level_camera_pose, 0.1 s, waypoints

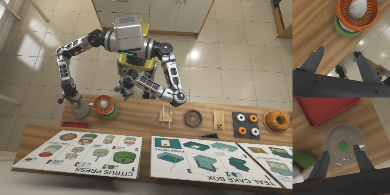R -513 1083 312, -10 95 -31, -94 1 33, 52. L -156 969 348, -34 92 -17, -46 -1 89, 72. Base. Camera 1222, 0 95 32, 100 0 0
R372771328490595469406501533052 L461742337466592483454499589072 B500500500

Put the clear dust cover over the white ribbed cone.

R372771328489595470406500533052 L461742337466592482453500588072
